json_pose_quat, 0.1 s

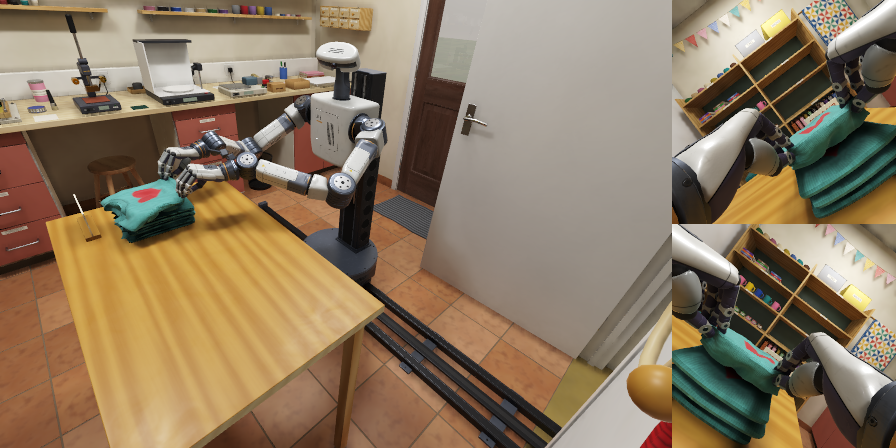R 790 -63 117, 70 16 -69, 68 16 72, 1, tips 17 38 125, 23 53 127, 6 54 127, -12 47 122, -28 49 109. L 789 70 116, 70 -16 -69, -68 15 -72, 0, tips 16 -37 125, 22 -52 126, 2 -50 126, -13 -47 121, -28 -49 109. Base. Camera 1049 1070 625, -57 -61 -55, -75 66 5
{"right": {"position": [0.790, -0.063, 0.117], "rotation": [0.243, 0.572, 0.721, 0.307], "gripper": 0.001, "thumb": [0.017, 0.038, 0.125], "index": [0.023, 0.053, 0.127], "middle": [0.006, 0.054, 0.127], "ring": [-0.012, 0.047, 0.122], "little": [-0.028, 0.049, 0.109]}, "left": {"position": [0.789, 0.070, 0.116], "rotation": [0.246, -0.574, 0.719, -0.305], "gripper": 0.000, "thumb": [0.016, -0.037, 0.125], "index": [0.022, -0.052, 0.126], "middle": [0.002, -0.050, 0.126], "ring": [-0.013, -0.047, 0.121], "little": [-0.028, -0.049, 0.109]}, "base": [0.000, 0.000, 0.000]}

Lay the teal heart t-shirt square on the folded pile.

{"right": {"position": [0.789, -0.063, 0.117], "gripper": 0.000, "thumb": [0.022, 0.082, 0.099], "index": [0.018, 0.026, 0.113], "middle": [0.005, 0.038, 0.118], "ring": [-0.012, 0.048, 0.122]}, "left": {"position": [0.788, 0.070, 0.116], "thumb": [0.021, -0.079, 0.101], "index": [0.018, -0.026, 0.113], "middle": [0.005, -0.038, 0.119], "little": [-0.027, -0.049, 0.109]}}
